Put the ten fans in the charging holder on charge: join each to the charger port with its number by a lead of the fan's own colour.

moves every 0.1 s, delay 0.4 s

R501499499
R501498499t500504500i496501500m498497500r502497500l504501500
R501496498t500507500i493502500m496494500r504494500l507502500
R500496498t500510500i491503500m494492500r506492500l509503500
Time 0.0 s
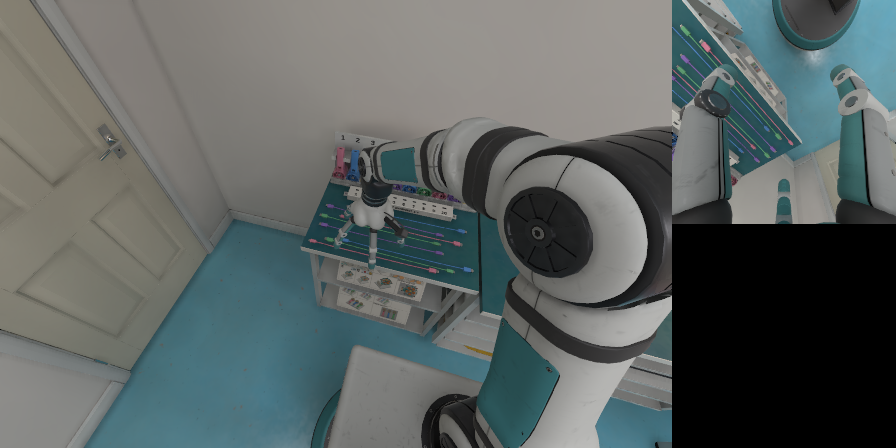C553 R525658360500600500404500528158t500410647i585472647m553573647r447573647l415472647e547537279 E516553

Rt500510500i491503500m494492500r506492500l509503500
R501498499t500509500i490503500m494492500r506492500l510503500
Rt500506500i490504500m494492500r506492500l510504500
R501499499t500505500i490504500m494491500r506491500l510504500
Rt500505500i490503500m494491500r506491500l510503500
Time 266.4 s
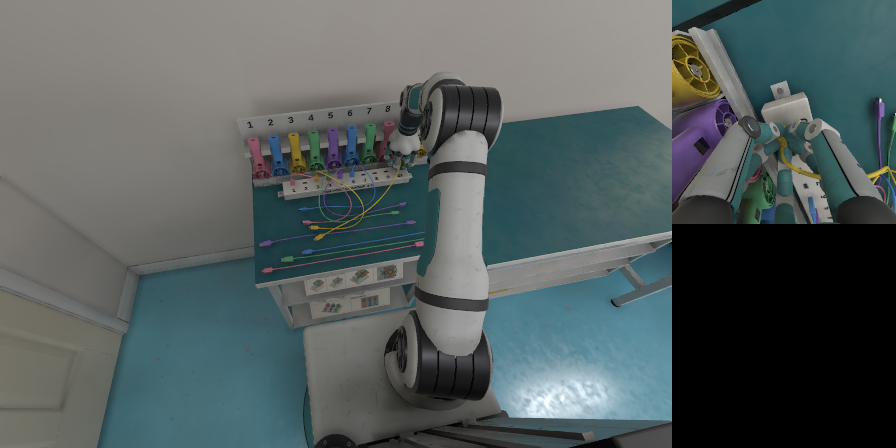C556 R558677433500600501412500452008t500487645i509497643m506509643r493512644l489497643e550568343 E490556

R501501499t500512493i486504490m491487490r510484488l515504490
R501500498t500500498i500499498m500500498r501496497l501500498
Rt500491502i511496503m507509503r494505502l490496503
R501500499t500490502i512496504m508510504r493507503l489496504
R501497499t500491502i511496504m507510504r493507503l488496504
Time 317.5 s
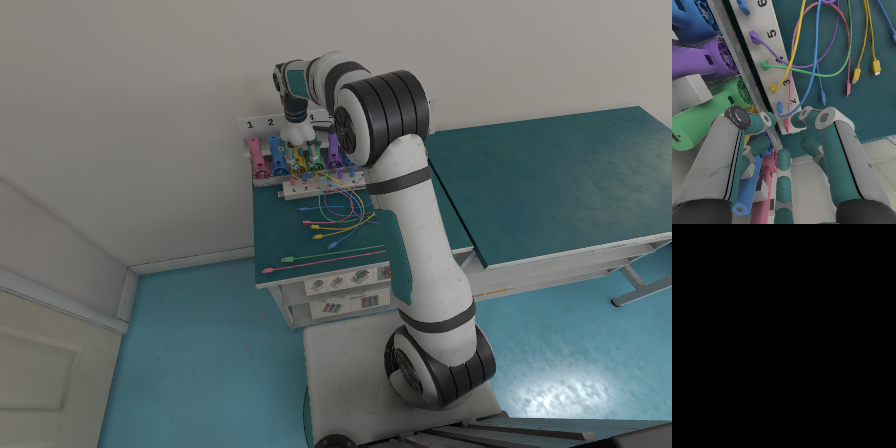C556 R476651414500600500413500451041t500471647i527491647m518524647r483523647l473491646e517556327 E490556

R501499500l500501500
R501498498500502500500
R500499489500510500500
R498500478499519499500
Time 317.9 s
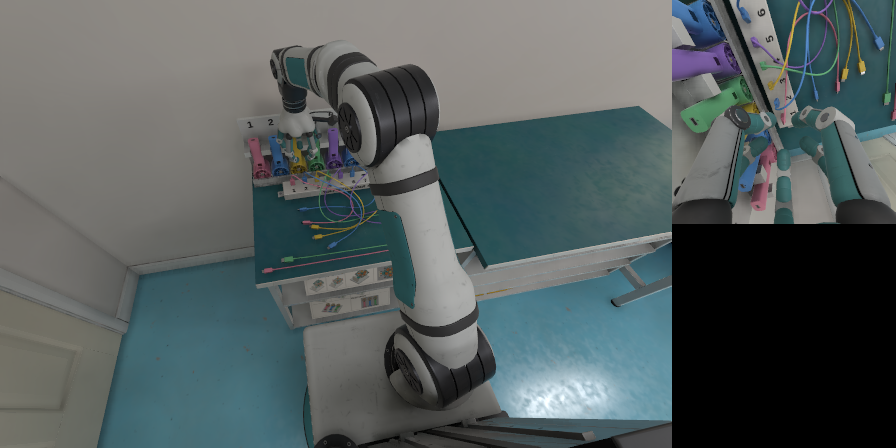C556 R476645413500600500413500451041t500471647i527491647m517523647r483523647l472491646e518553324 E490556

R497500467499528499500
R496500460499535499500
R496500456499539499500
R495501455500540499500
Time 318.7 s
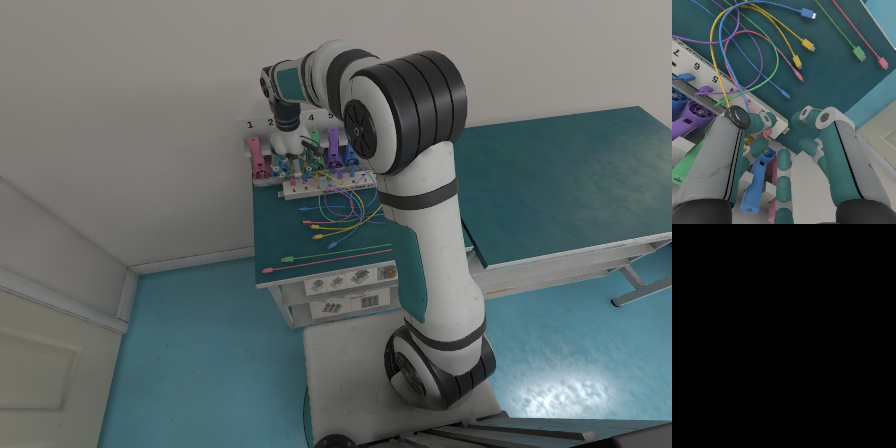C556 R474645393501600498401501514041t500471647i527491647m517523647r483523647l472492646e520545313 E490556

R495503453501539500500
R496508453501538500500
R496520455501535501500
R496533461500529501500
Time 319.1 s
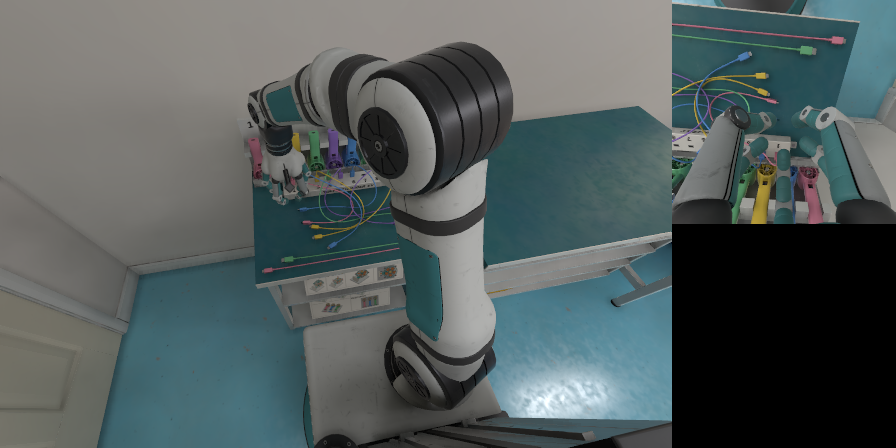C556 R471646373502600499427502568041t500471647i527491647m517523647r483523647l472492646e522538301 E490556

R498545474500517501500
R499551486500507500500
R500543492
R501529495
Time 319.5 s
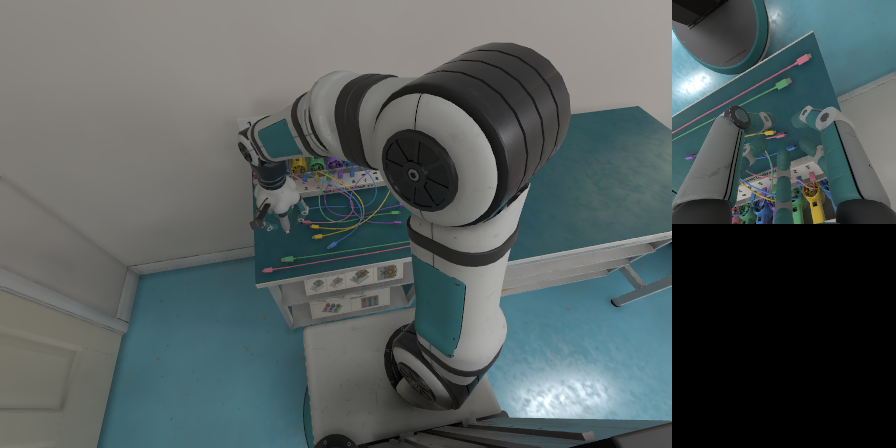C556 R468653353501600500473500596041t500471647i527491647m517523647r483523647l472492646e525534291 E490556

R502513497
R502503499
hold
hold
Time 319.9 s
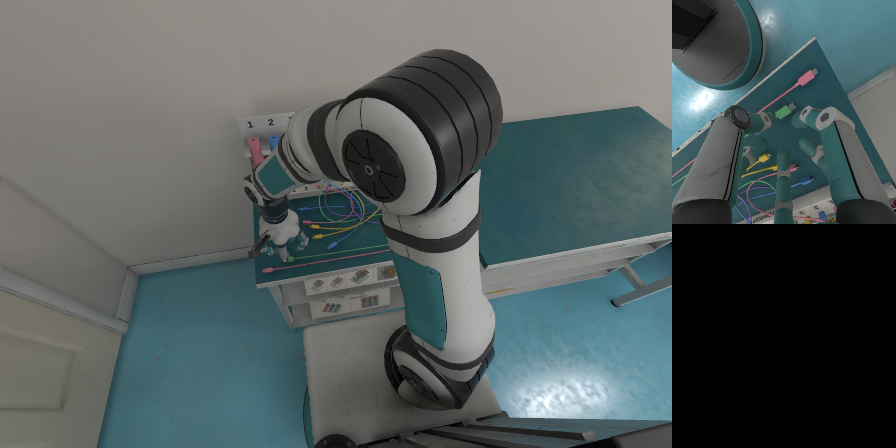C556 R468673347501600500484500599041t500471647i527491647m517523647r483523647l472492646e519537295 E490556

hold
R500502500506500500500
R499505500513500500500
R498508500517499502500
R498510501517499505500
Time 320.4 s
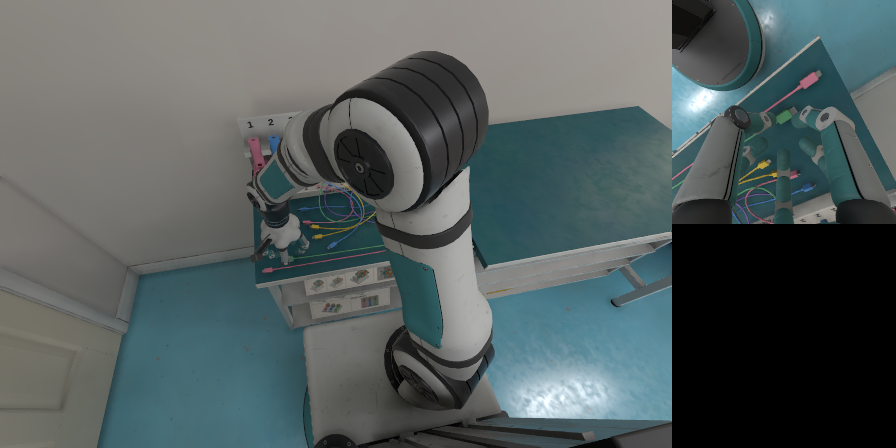C556 R468675347501600500483500599041t500471647i527491647m517523647r483523647l472492646e517538297 E490556

R498511500512500505500
R499512498507500503500
R500511499504500501500
R501509499
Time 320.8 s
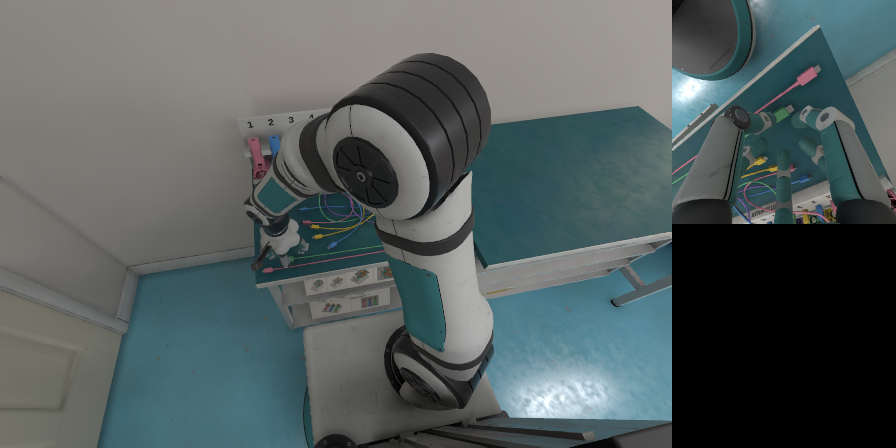C556 R467678348500599516483484597041t500472647i527491647m517523647r483523647l472492646e516538294 E490556

R502506499
R502503499
R502502498496500500500
R502502496491500499500
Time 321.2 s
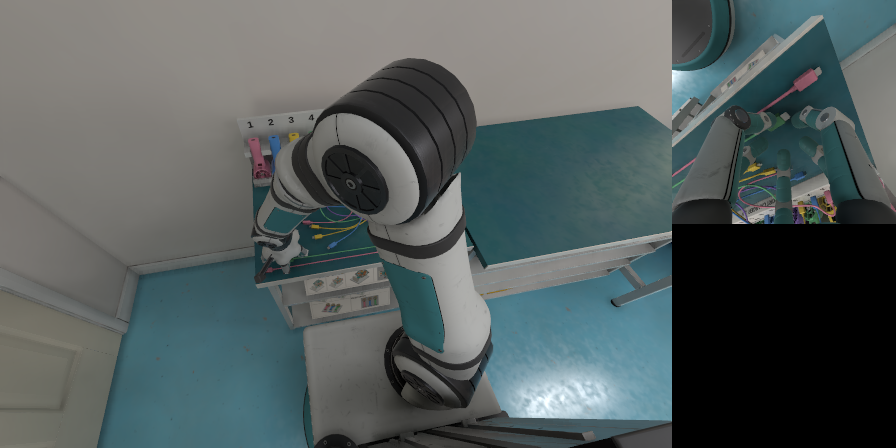C556 R466683348495596529484471594041t500472647i527491647m517523647r483523647l472492646e514539294 E490556

R502503497486500497500
R501504499484500497500t500501500i498501500m499499500r501499500l501499500
R500505500485500498500t500504500i495502500m497496500r503496500l504500500
R500505500489500499500
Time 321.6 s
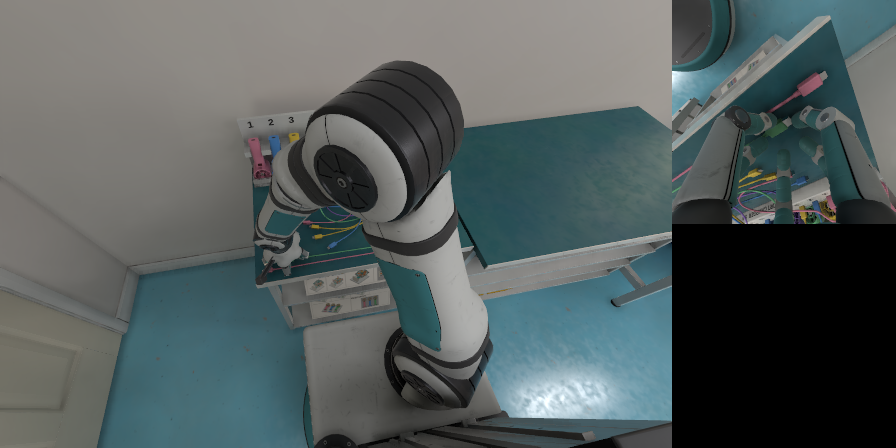C556 R466685348496596526484473595040t500473646i527491647m517523647r483523647l472492646e512539296 E490556

R500504500494500500500t500504501i495502500m497496500r504496500l500498501
Rt500498500i495501500m497496500r504496500
Ri499500500m497496500r504495500
Rm497495500r503495500
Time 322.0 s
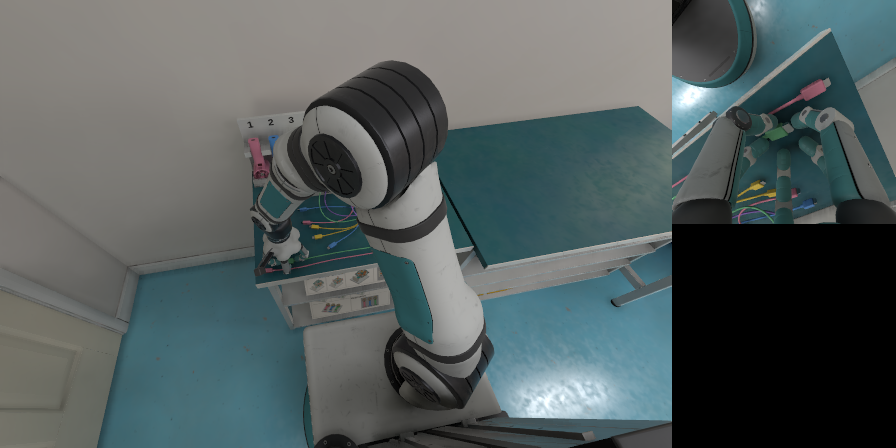C556 R467687346500600505483495598037t500475646i525492647m516522647r484522647l473493646e511542301 E490556

Rm497495500r503495500
Rm497495499r503495499l500497500
Rm496495499r504495499
Rm496496500r503495500
